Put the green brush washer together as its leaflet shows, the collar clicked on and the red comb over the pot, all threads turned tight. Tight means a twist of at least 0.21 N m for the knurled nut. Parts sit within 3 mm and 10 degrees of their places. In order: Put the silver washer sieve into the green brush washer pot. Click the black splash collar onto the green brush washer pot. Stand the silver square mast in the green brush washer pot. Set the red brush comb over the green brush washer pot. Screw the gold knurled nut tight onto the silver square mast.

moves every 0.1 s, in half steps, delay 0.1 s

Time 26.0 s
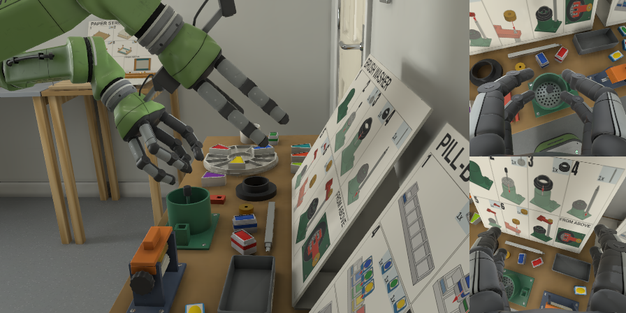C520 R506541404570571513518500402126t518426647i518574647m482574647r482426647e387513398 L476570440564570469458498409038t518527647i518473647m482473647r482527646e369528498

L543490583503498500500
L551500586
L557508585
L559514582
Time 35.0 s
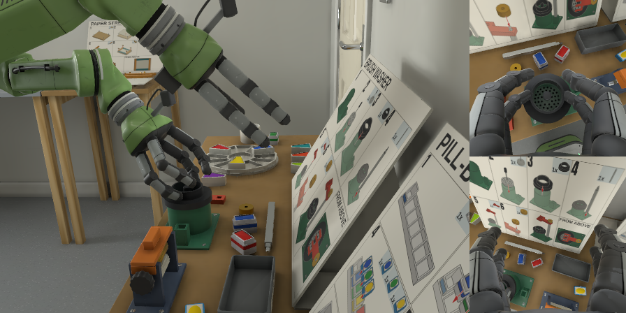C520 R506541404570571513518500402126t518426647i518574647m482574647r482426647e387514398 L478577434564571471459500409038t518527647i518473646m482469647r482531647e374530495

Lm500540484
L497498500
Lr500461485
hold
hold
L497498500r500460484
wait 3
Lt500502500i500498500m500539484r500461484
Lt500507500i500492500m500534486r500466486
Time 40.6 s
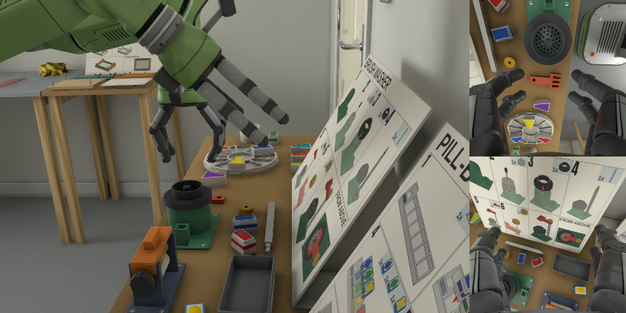C520 R506541404570571513518500402126t518426647i518574647m482574647r482426647e387514398 L478570449500600500401500512066t518541647i518459646m482459646r482541646e408512480

hold
B501500500
B508500500
B520500500
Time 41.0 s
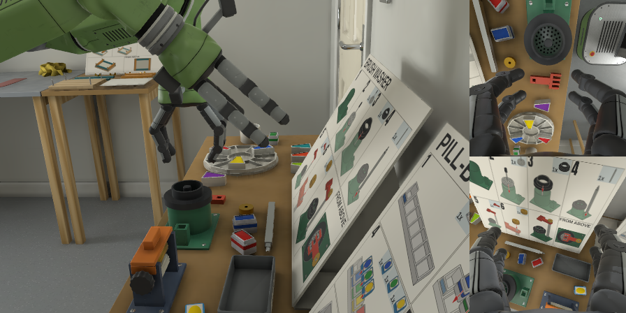C520 R506541404570571513518500402126t518426647i518574647m482574647r482426647e388514398 L478570449500600500401500512066t518541647i518459646m482459646r482541646e409512480

L503500500 B533500499
B541500499
B544499499
B541499499
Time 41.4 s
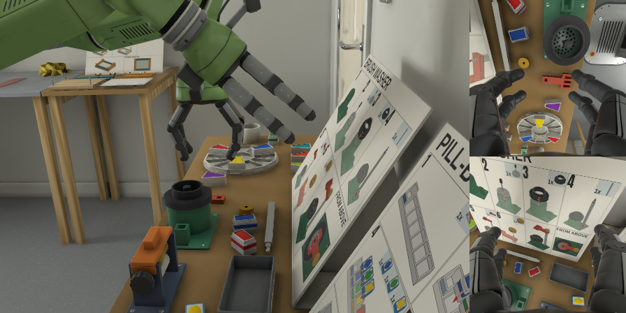C520 R519541402570571512518500402126t518426647i518574647m482574647r482426647e403514396 L492569447500600500401500512066t518541647i518459646m482459646r482541646e424512478

B533500499
B520500499
hold
hold
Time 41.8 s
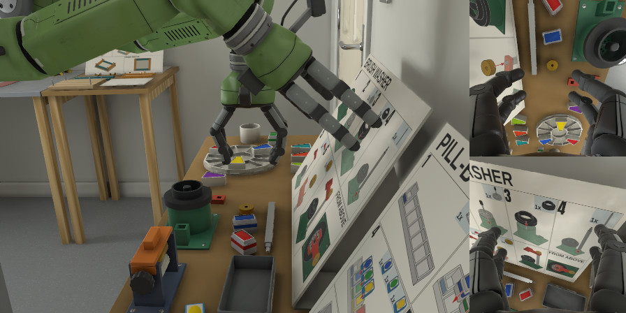C520 R533542400569571512517500402126t518426647i518574647m482574647r482426647e412514395 L505570444499600500401499512066t518541647i518459646m482459646r482541646e433512477

hold
hold
hold
hold
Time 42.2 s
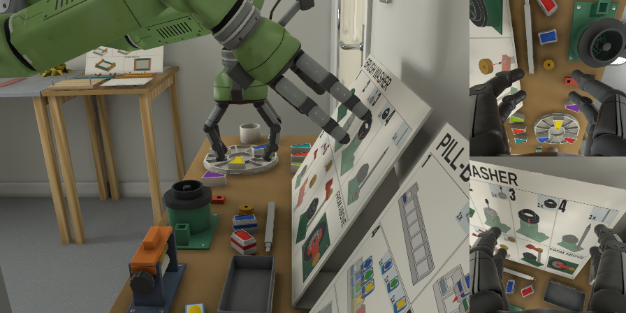C520 R530540400570570512517500402126t518426647i518574647m482574647r482426647e412514395 L502569445500600500401500512066t518541647i518459646m482459646r482541646e434512477

hold
hold
hold
hold
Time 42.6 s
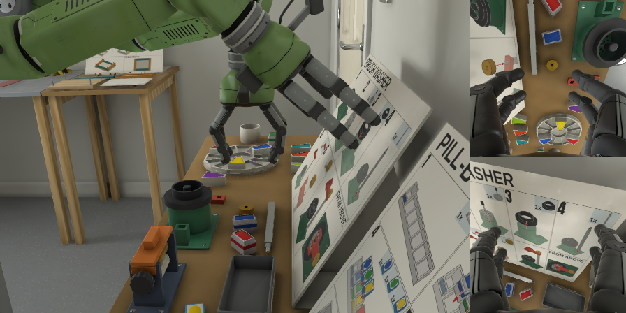C520 R532541400570571512517500402126t518426647i518574647m482574647r482426647e412514395 L504570445500600500401500512066t518541647i518459646m482459646r482541646e433512477

L506500502t500498500i500502500m500502500r500498500
L519506501t500493500i500507500m500507500r500493500
L530526500t500488500i500512500m500512500r500488500
L536544499t500488500i500512500m500512500r500488500
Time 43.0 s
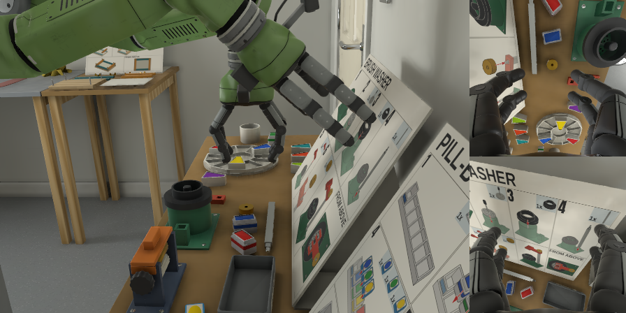C520 R531541400570571512517500402126t518426647i518574647m482574647r482426647e412514395 L506570445500600500401500513057t518536647i518463646m482463646r482537646e437512476

L533544499t500488500i500512500m500512500r500488500
L527534500t500489500i500512500m500512500r500488500
L513518502t500496499i500506499m500506499r500494499
Lt500483494i500523492m500523492r500477492
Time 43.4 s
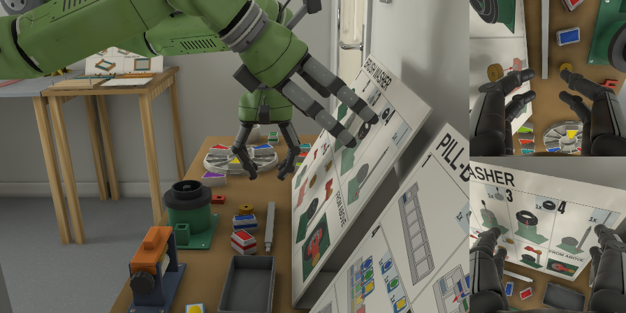C520 R531541400570571512517500402126t518426647i518574647m482574647r482426647e412514395 L513579444499600500401499512027t518521647i518478646m482478647r482522647e442512474

L497498500t500498500i500503500m500503500r500497500
Lt500492498i500511497m500512497r500488497
L498502499t500506503i500493504m500493504r500507504
L499520502
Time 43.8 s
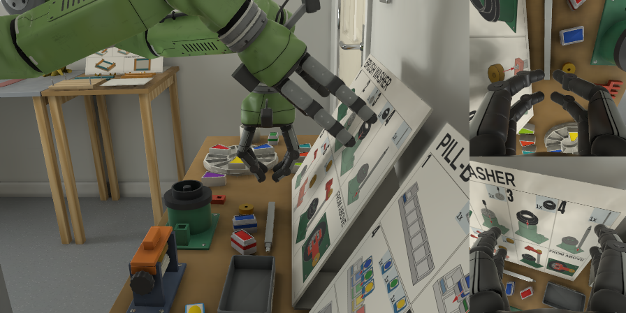C520 R531541400570571512517500402126t518426647i518574647m482574647r482426647e412514395 L513579444500600500401500512007t518512644i518489644m482490644r482510644e442512474

L499538502
L499552504
L499554502500500497500
L499548502i500499500m500499500r500501500
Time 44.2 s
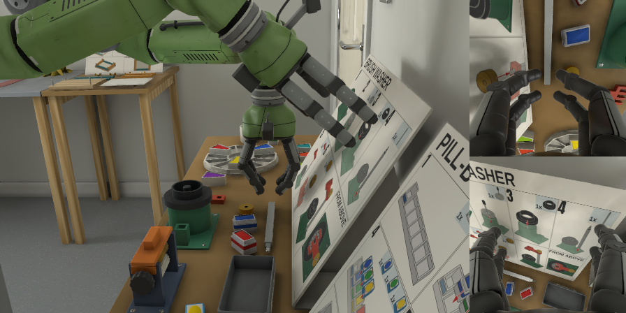C520 R531541400570571512517500402126t518426647i518574647m482574647r482426647e412514395 L513588445500600500401499512019t518518647i518483647m482483647r482517647e443515474

L497538500
L497528500498500499500
L497522500
L499512502
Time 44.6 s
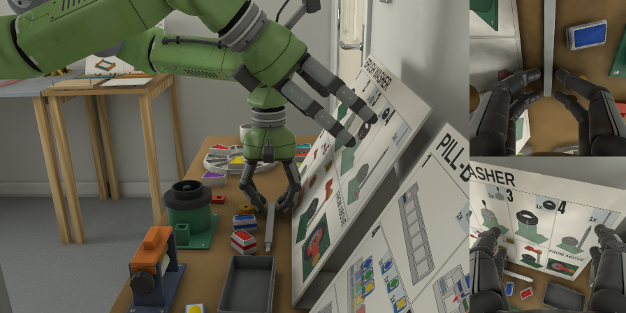C520 R531541400570571512517500402126t518426647i518574647m482574647r482426647e412514395 L513596445500600500401500512020t518518647i518482647m482482647r482518647e443516474

hold
hold
hold
L496504502t500495500i500505500m500505500r500495500
hold
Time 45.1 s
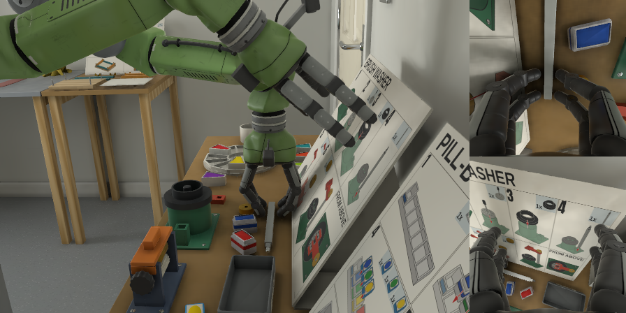C520 R531541400570571512517500402126t518426647i518574647m482574647r482426647e412514395 L513596445501600500401501512020t518518647i518482647m482482647r482518647e444516474

Lt500494500i500505500m500505500r500495500
Lt500495500i500505500m500505500r500495500
Lt500495500i500505500m500505500r500495500
Lt500499500i500501500m500501500r500498500
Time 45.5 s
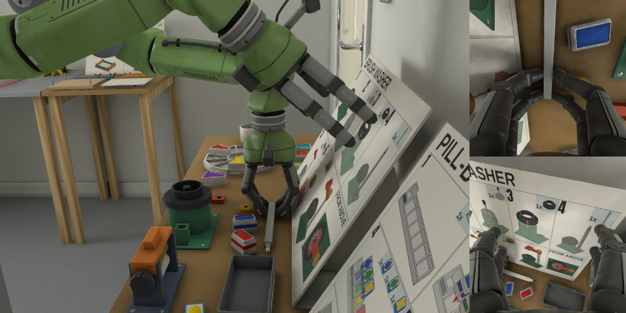C520 R531541400570571512517500402126t518426647i518574647m482574647r482426647e412514395 L513596445501600500401501513009t518513648i518487648m482487647r482513647e444516474

Lt500492496i500512495m500511495r500489495
L495506504t500484492i500522489m500522489r500479489
L495504516t500479489i500530483m500529483r500471484
L497502532i500529484r500473485
L500500544m500528485
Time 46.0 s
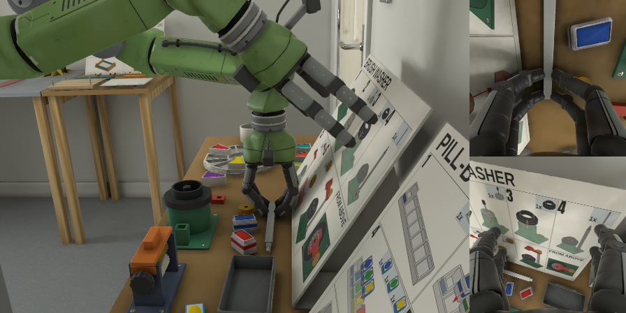C520 R531541400570571512517500402126t518426647i518574647m482574647r482426647e412514395 L513597446501600499401501512006t519511646i518489646m482489646r482511646e443517475

L501500553
L503498554
L503498554
L506498554
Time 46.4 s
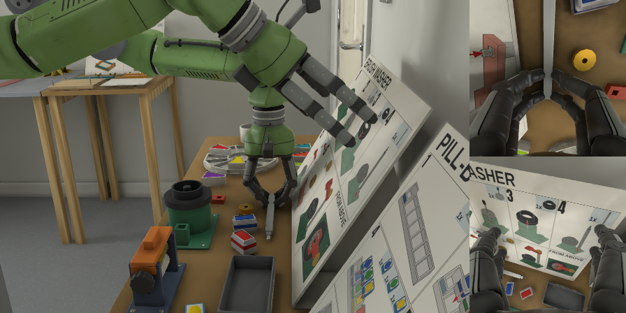C520 R531541400570571512517500402126t518426647i518574647m482574647r482426647e412514395 L514597457500600499401501512006t518511646i518489646m482489646r482511646e442518480

L504498552
L502498551
L502498551
L505498551
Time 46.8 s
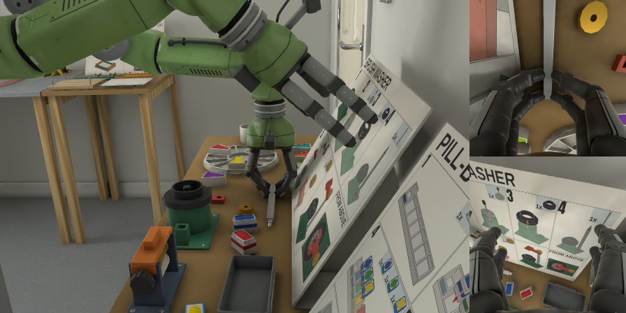C520 R531541400570571512517500402126t518426647i518574647m482574647r482426647e412514395 L516597467500600499401500512006t518511646i518489646m482489646r482511646e441519485

L505500551
L504500550
L502500546
L501502536
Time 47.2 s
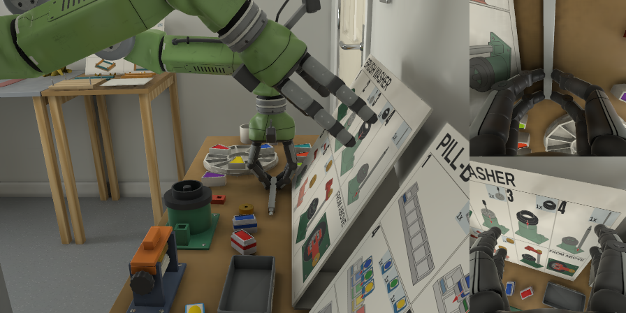C520 R531541400570571512517500402126t518426647i518574647m482574647r482426647e412514395 L517597478500600499401501512006t518511646i518489646m482489646r482511646e441519488

L501502523
L499502512
hold
hold
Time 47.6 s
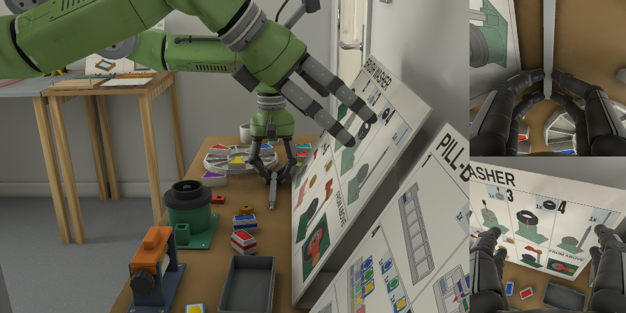C520 R531541400570571512517500402126t518426647i518574647m482574647r482426647e412514395 L518597482501600499401501512006t519511646i518489646m482489646r482511646e442519490

hold
Lt500490496i500515494m500515494r500486494
Lt500501500i500501500m500501500r500499500
Li500499500m500499500r500501500
Lt500501500i500499500m500499500r500501500
Lt500501500i500498500m500498500r500501500
Lt500502500i500497500m500498500r500502500
Lt500506500i500494500m500494500r500506500
Lt500507500i500493500m500494500r500507500
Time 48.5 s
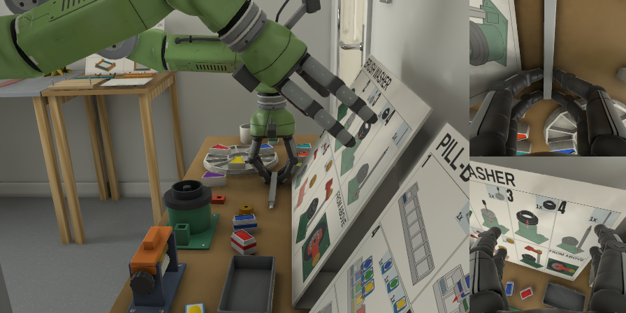C520 R531541400570571512517500402126t518426647i518574647m482574647r482426647e412514395 L518597482501600500401501512013t519515646i518485646m482486646r482514646e442519490

Lt500507500i500493500m500493500r500507500
Lr500505501
L495502489t500501501i500498501m500497501r500502501
L493502473t500494499i500509498m500509498r500492498
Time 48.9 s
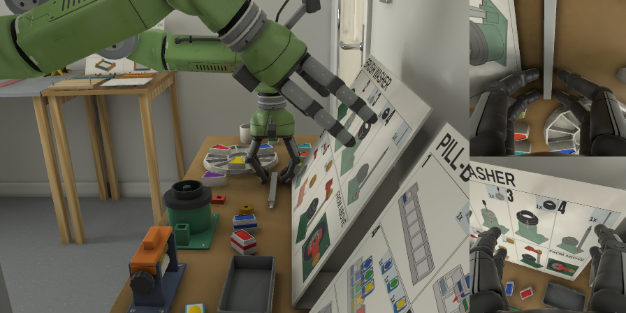C520 R531541400570571512517500402126t518426647i518574647m482574647r482426647e412514395 L518597482501600500401501512025t519521646i518479646m482480646r482520646e442519489

L490504456t500486495i500521492m500521492r500481493
L492504447t500480491i500529486m500529486r500472487
L493502445t500505503i500493503m500493503r500506503
L492500447t500508504i500490504m500490504r500508504e502502480
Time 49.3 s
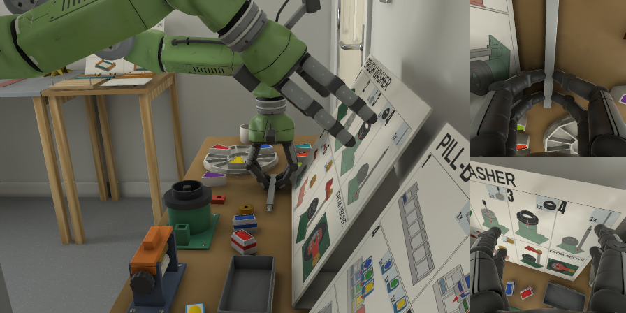C520 R531541400570571512517500402126t518426647i518574647m482574647r482426647e412514395 L516597472501600500401501512008t518513644i518489644m482489644r482512644e442519486

L490502449t500508504i500489504m500489504r500509504e502502480
L489506447t500507502i500495501m500495501r500508502e505500479
L489508450i500499500m500499500e505496479
L490510456t500504501m500501500r500505501e506498482
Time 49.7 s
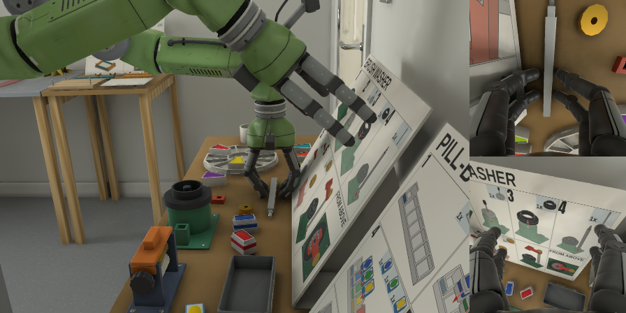C520 R531541400570571512517500402126t518426647i518574647m482574647r482426647e412514395 L515596462501600500401501512023t518520647i518480647m482480647r482519647e442518481

L492510470i500501500e505500486
L493510485t501502501m500501500e502502494
Lr500502501e501506496
Lt501501501m500501500r500501501
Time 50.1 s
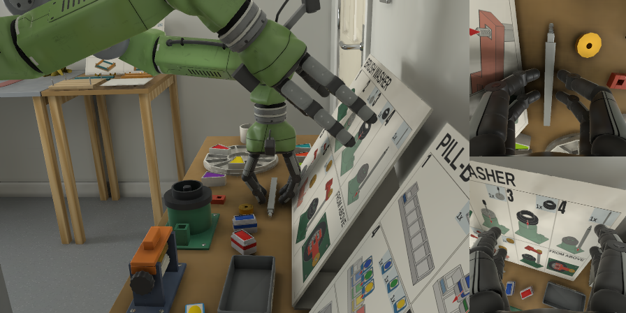C520 R531541400570571512517500402126t518426647i518574647m482574647r482426647e412514395 L515596458500600500401500513023t518520647i518481647m482481647r482521647e442518480

hold
hold
L494488498t501500500r500500501
L494466498500500500500
L498440499t500499500r500499500
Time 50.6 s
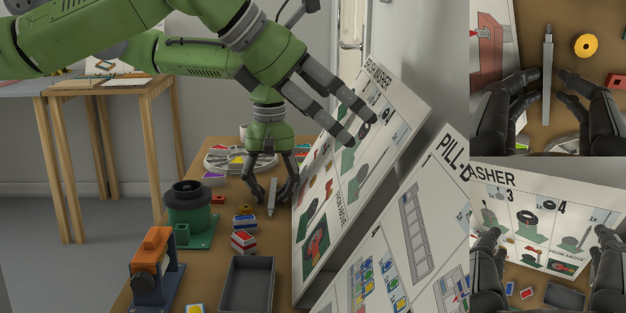C520 R531541400570571512517500402126t518426647i518574647m482574647r482426647e412514395 L514594458500600500401500513023t519520647i518481647m482482647r482521648e441517480

L500432500t499499499r500498499
L497438500t499499499
L497452500
L499472502
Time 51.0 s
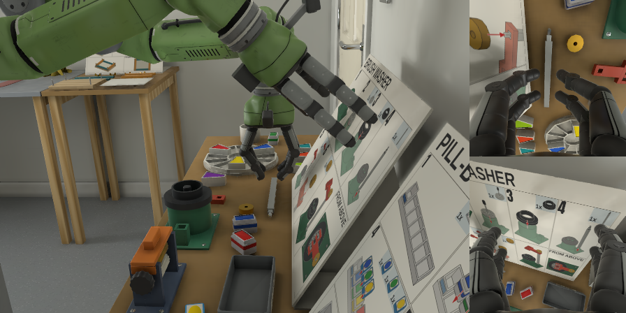C520 R531541400570571512517500402126t518426647i518574647m482574647r482426647e412514395 L514581458501600500401501513022t518519646i518481647m482482647r482519647e440514480

hold
hold
hold
Re500488500 L497508490e506488495
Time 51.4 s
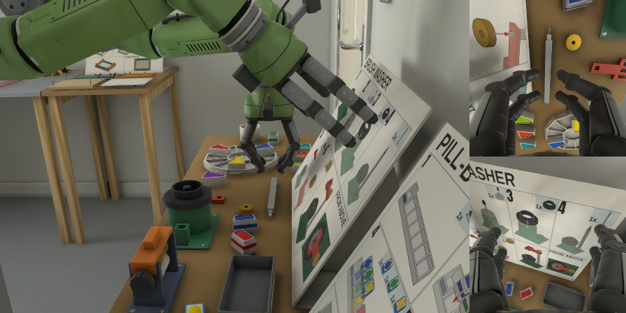C520 R531541400570571512517500402126t518426647i518574647m482574647r482426647e412514395 L515580458500600500401500513022t518519646i518481647m482482647r482519647e440514480

L496520482e510490490
Re503492500 L496538475e512502487
L498556476500502500500
L499554484
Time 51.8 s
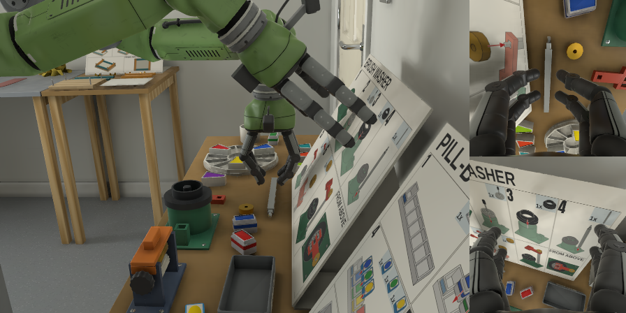C520 R531541400570571512517500402126t518426647i518574647m482574647r482426647e412513395 L514588453499600500401499513022t518519646i518481647m482482647r482519647e442514478

L497546493
L497536500
L497524500
L496512502
